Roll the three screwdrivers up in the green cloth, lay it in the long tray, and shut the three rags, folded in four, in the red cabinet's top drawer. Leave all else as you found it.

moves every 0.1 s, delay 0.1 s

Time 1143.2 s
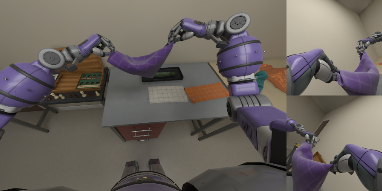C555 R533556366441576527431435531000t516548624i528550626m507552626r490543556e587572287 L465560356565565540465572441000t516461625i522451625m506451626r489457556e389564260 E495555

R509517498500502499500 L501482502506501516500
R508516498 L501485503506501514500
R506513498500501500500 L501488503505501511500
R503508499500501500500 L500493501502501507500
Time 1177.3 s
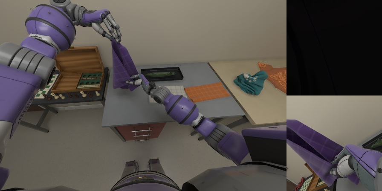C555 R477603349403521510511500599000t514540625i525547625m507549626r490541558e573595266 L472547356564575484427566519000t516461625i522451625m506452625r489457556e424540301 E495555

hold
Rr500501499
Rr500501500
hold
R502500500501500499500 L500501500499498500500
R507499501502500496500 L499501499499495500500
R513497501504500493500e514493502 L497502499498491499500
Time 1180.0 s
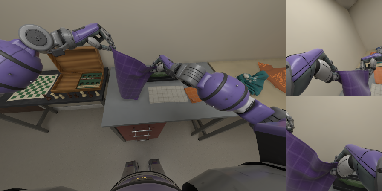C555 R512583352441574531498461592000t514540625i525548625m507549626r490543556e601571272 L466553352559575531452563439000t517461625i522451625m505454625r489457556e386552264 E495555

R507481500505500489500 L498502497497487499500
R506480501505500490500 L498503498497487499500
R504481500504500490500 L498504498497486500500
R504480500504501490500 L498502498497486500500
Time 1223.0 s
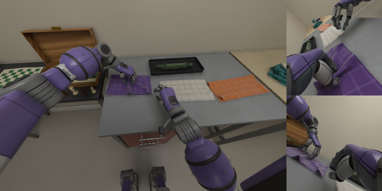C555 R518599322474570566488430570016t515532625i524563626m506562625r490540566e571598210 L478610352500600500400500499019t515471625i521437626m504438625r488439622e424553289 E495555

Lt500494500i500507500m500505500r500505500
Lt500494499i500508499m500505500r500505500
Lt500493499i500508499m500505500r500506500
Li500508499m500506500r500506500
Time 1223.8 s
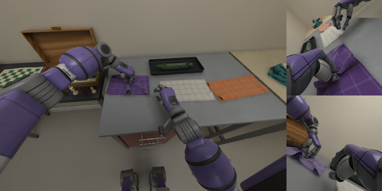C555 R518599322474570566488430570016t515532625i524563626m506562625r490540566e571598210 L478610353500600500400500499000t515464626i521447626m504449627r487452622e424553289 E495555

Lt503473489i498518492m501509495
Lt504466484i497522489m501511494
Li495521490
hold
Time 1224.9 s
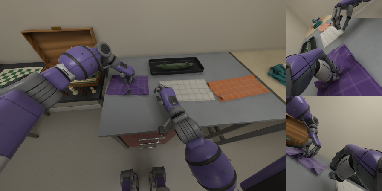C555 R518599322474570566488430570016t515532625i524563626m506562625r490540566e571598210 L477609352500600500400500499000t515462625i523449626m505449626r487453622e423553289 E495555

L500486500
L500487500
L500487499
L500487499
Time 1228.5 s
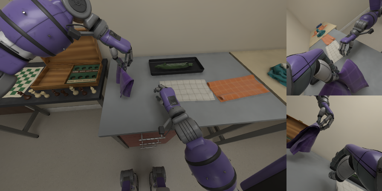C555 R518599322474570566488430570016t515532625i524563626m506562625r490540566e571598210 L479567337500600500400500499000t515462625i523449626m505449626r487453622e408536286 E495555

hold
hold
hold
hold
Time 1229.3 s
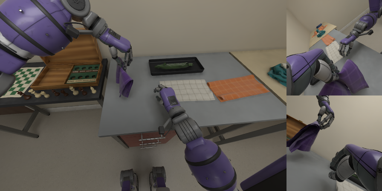C555 R518599322474570566488430570016t515532625i524563626m506562625r490540566e571598210 L478566337500600500400500499000t515462625i523449626m505449626r487453622e408536286 E495555

hold
hold
hold
hold
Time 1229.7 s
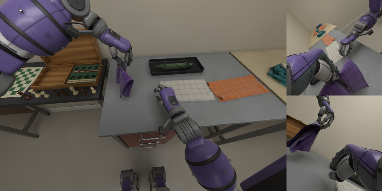C555 R518599322474570566488430570016t515532625i524563626m506562625r490540566e571598210 L478566337500600500400500499000t515462625i523449626m505449626r487453622e408536286 E495555

hold
hold
hold
hold
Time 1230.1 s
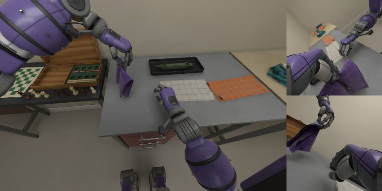C555 R518599322474570566488430570016t515532625i524563626m506562625r490540566e571598210 L478566337500600500400500499000t515462625i523449626m505449626r487453622e408536286 E495555

hold
hold
B499500500
B492502500
B481505500
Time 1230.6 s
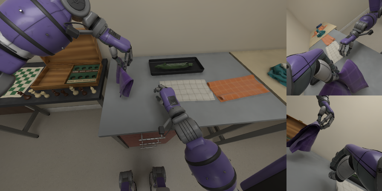C555 R518599322474570566488430570016t515532625i524563626m506562625r490540566e571598210 L478566337500600500400500499000t515462625i523449626m505449626r487453622e408536286 E495555

B469508500
B458510500
L500499498 B448512500
B442514500
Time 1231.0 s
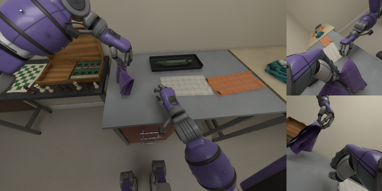C555 R518599322474571566488430570016t515532625i524563626m506562625r490540566e571598209 L478566336500600500400500499000t515462625i523449626m505449626r487453622e408536285 E495555

B437516500
B436516500
B436516500
B441514500
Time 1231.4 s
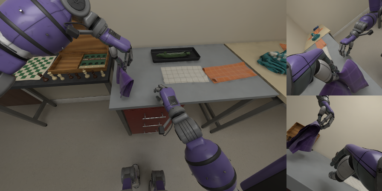C555 R518599322474570566488430570016t515532625i524563626m506562625r490540566e571598210 L479566337500600500400500499000t515462625i523449626m505449626r487453622e408536286 E495555

B444513500
B453512500
B461510500
B473507500
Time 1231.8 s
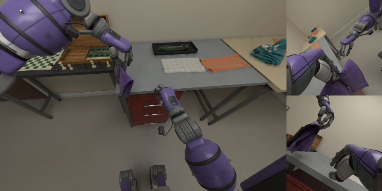C555 R518599322474570566488430570016t515532625i524563626m506562625r490540566e571598210 L478566337500600500400500499000t515462625i523449626m505449626r487453622e408536286 E495555

B485503500
hold
hold
hold
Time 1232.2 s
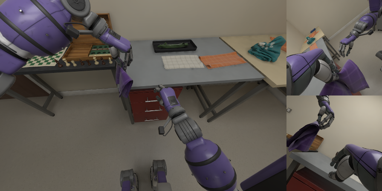C555 R518599322474570566488430570016t515532625i524563626m506562625r490540566e571599210 L479566337500600500400500499000t515462625i523449626m505449626r487453622e408536286 E495555

hold
hold
hold
hold
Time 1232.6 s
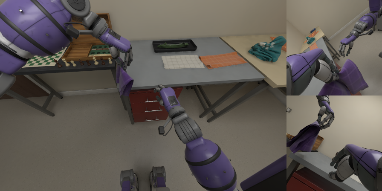C555 R518599322474570566488430570016t515532625i524563626m506562625r490540566e571598210 L479566337500600500400500499000t515462625i523449626m505449626r487453622e408536286 E495555

hold
hold
Rt500497501i500503501m500501501
Rt499487502i500515503m500510502r500498508
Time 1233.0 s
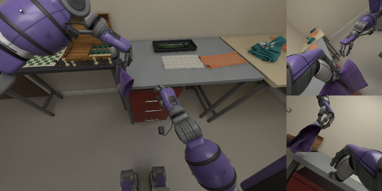C555 R518599322474570566488430570016t515532625i524563626m506562625r490540566e571598210 L479566337500600500400500499000t515462625i523449626m505449626r487453622e408536286 E495555

Rt499472502i499529502m499522503r499501529
Rt500467499i498532498m498535500r497531551
Rt501470496i497527496m498527500r497558545
Ri498515496m498521497r499557523
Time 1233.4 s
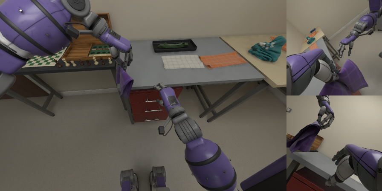C555 R518599322474570566488430570068t514505627i523591628m506585628r489544600e571598210 L479566337500600500400500499000t515462625i523449626m505449626r487453622e408536286 E495555

Rm499510498r500537503
Rr500516498
Rr500507499
hold
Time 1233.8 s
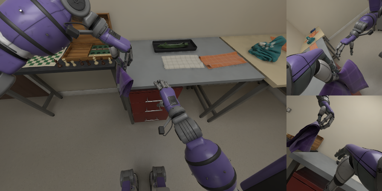C555 R518599322474570566488430570096t515488623i521606624m504606625r488604622e571598210 L479566337500600500400500499000t515462625i523449626m505449626r487453622e408536286 E495555

hold
hold
hold
hold
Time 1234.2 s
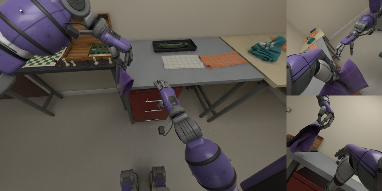C555 R518599322474570566488430570096t515488623i521606624m504606625r488607622e571598210 L479566337500600500400500499000t515462625i523449626m505449626r487453622e408536286 E495555

hold
hold
hold
hold
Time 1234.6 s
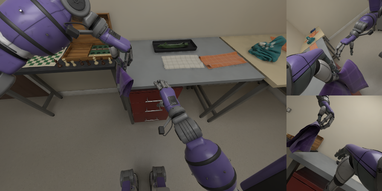C555 R518599322474570566488430570096t515488623i521606624m504606625r488607622e571598210 L479566337500600500400500499000t515462625i523449626m505449626r487453622e408536286 E495555

hold
Re505499502
Re516497509
Re526494515
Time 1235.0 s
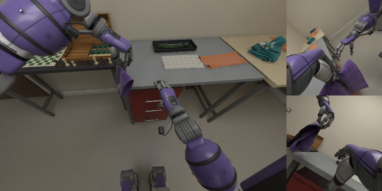C555 R518599322474570566488430570096t515488623i521606624m504606625r488607622e572598210 L479566337500600500400500499000t515462625i523449626m505449626r487453622e408536286 E495555

Re531491520
Re532489523
Re532487526
Re532484529
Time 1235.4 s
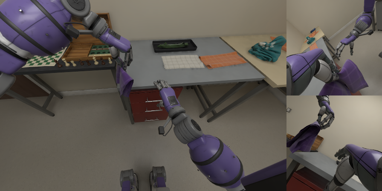C555 R518599322474570566488430570096t515488623i521606624m504606625r488607622e583595218 L479566336500600500400500499000t515462625i523449626m505449626r487453622e408536286 E495555

Ri500498501e530482531
R502506500501501500500t500506501i500489501m500494500r500494500e517488518
R504516500503503499500t500511501i500484501m500489500r500488500e500500496
R505527499506505499500t499513501m500488500r500489500e485510478
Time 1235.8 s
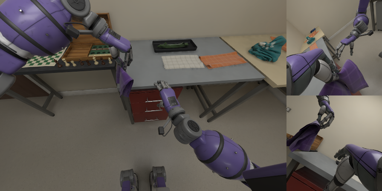C555 R518601322475569568489429569093t516492624i521597626m504602625r488603622e595589228 L478566337500600500400500499000t515462625i523449626m505449626r487453622e408536286 E495555

R507534498508506498500t499513500i500490500m500488500r500489500
R508539498508507498500t500512500i500488500m500488500r500489500
R508540498508508498500t500512500i500488500m500488500r500489500e476511483
R506539499509507498500t500512500i500488500m500488500r500489500e485507500
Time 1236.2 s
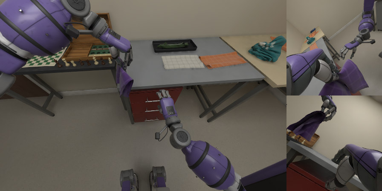C555 R522615322484562576493422562061t515508624i521581625m504586625r488587622e586594218 L479566337500600500400500499000t515462625i523449626m505449626r487453622e408536286 E495555

R505537500509507497500t500511500i500495500m500488500r500488500e487507508
R504535501507506498500t500509500i500495500m500495500r500490500
R504535503504503499500t500502500m500495500
R503535509t500502500
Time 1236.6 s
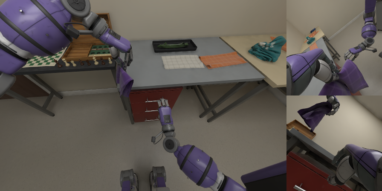C555 R524631322493553584496415553038t515521624i521573625m504574625r488573622e580597219 L479566337500600500400500499000t515462625i523449626m505449626r487453622e408536286 E495555

R503534515t500504499i500497499m500497499
R502532520t500502500i500499500m500499500
R502532524t500504500i500497500m500498500
R501528523t500499500i500501500m500500501
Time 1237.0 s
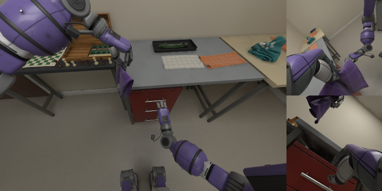C555 R525645329493552585496415552033t515523624i521570625m504571625r488572622e575600229 L479566337500600500400500499000t515462625i523449626m505449626r487453622e408536286 E495555

R500522518t500499500m500501500
R499514511i500502500m500501500
R500505505
hold
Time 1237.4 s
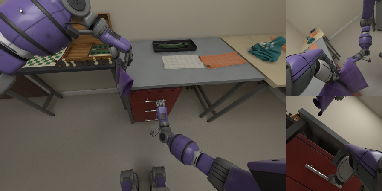C555 R525653335493553585496415552033t515523624i521571625m504571625r488572622e568601239 L479566337500600500400500499000t515462625i523449626m505449626r487453622e408536286 E495555

hold
hold
R500501500
R499503503
R497505507
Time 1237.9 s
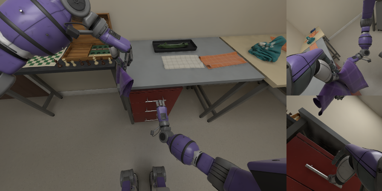C555 R526653336493553584496415553034t515523624i521571625m504571625r488572622e568601239 L479566337500600500400500499000t515462625i523449626m505449626r487453622e408536286 E495555

R496508511
R496510513
R496510515
R497510515
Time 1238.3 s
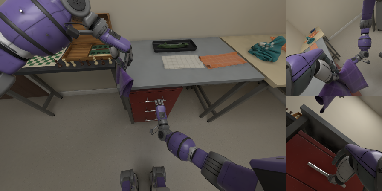C555 R524656340493553585496415553034t515523624i521571625m504571625r488572622e563601244 L479566337500600500400500499000t515462625i523449626m505449626r487453622e408536286 E495555

R498511514
R498511515
R499510516
R496512513499500500500
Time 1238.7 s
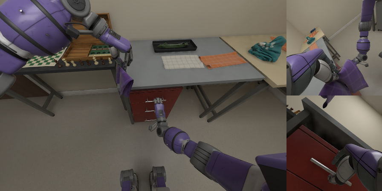C555 R523660346493553585496415552034t515523624i521571625m504571625r488572622e555601253 L479566337500600500400500499000t515462625i523449626m505449626r487453622e408536286 E495555

R491516503496500502500e465491523
R494510502497500501500e466490519
R506497509502501498500e474491514
R507493510e486495508
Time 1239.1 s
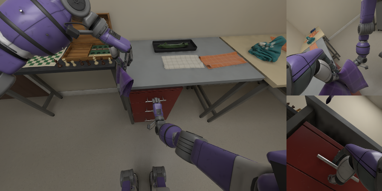C555 R521665349491555583497416555034t515523624i521571625m504572626r488572622e541597262 L479566337500600500400500499000t515462625i523449626m505449626r487453622e408536286 E495555

Re496498502
hold
R500500499
hold
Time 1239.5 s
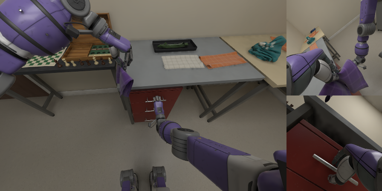C555 R523663352493553585496415553034t515523624i521571625m504572626r488572622e538595264 L479566337500600500400500499000t515462625i523449626m505449626r487453622e408536286 E495555

hold
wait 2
Rt500502500i500499500m500497500r500497500
Rt500505500i500496500m500495500r500494500
Rm500495500r500494500
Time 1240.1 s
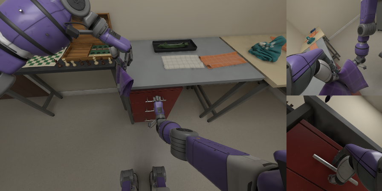C555 R523663351493553585496415553033t515523624i521571625m504571625r488571622e537595264 L479566337500600500400500499000t515462625i523449626m505449626r487453622e408536286 E495555

Rt500504500i500496500m500494500r500494500
Rt500504500i500496500m500494500r500494500
Ri500496500m500494500r500494500
Rt500504500i500496500m500494500r500494500
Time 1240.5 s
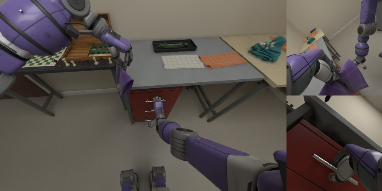C555 R523663351493553585496415553021t515529624i521566625m504563626r488563622e537595264 L479566337500600500400500499000t515462625i523449626m505449626r487453622e408536286 E495555

Rt500504500i500496500m500494500r500494500
Rt500504500i500496500m500494499r500494500
Rt500504500i500496500m500494499r500499499
Rt500504500i500496500m500499500
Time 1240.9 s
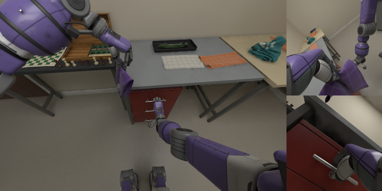C555 R523663351493553585496415553010t515533624i521561625m504556626r488557623e537595264 L479566337500600500400500499000t515462625i523449626m505449626r487453622e408536286 E495555

Rt500504500i500495500
Rt500504500i500495500
Rt500499500i500495500
Rt500505499i500497499m500497499
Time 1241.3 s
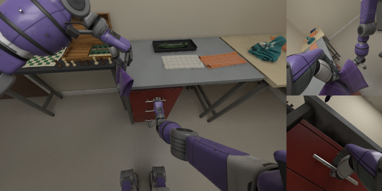C555 R523663351493553585496415553004t515537625i521556626m504556626r488558622e537595264 L479566337500600500400500499000t515462625i523449626m505449626r487453622e408536286 E495555

Rt501517494i499492496m500494497r500497499
Rt503527488i499486493m501491495r500496498
Rt503528486i499485492m501491495r501495498
Ri499485493m501491496
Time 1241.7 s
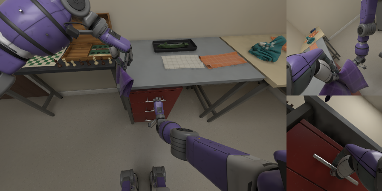C555 R523663351493553584495415553000t515540624i521554625m504554625r487557621e537595264 L479566336500600500400500499000t515462625i523449626m505449626r487453622e408536285 E495555

Rt503526488
hold
hold
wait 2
R501500497e513502498
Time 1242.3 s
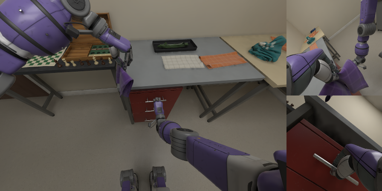C555 R523664351493553584495415553000t515540624i519554624m505553625r488557621e537595264 L479566336500600500400500499000t515462625i523449626m505449626r487453622e408536285 E495555

R501501494e523504497
R501501490e527505494
R502501488e527505493
R502500486
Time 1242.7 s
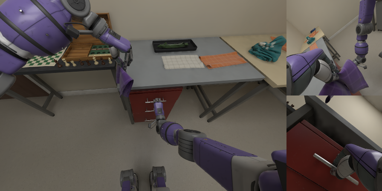C555 R523664349493553584495415553000t515541623i519554625m505553625r488558621e544596263 L479566336500600500400500499000t515462625i523449626m505449626r487453622e408536285 E495555

R502500485
R502499486
R502499487
R501499488
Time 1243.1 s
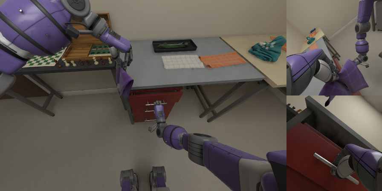C555 R523664344493553584495416553000t515542623i519554624m505552625r488557621e553598260 L479566336500600500400500499000t515462625i523449626m505449626r487453622e408536286 E495555

R501498487
R501498487
R501498488
R501498490
